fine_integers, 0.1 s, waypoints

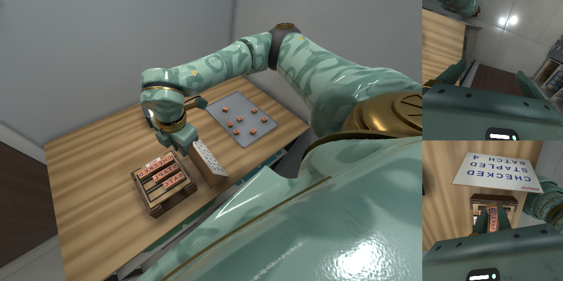R 373 -137 149, -1 0 -100, -98 -22 1, 21. L 334 462 348, 0 0 -100, 0 100 0, 110. Base. Head -40 56. Camera 129 -46 559, 43 -36 -83, -65 -76 0
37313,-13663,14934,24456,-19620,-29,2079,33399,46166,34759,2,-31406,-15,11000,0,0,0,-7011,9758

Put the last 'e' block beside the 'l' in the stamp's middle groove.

37082,-5525,13962,22436,-22024,11,0,33395,46190,34767,1,-31414,2,11000,-2,-1,-1,-6938,9744
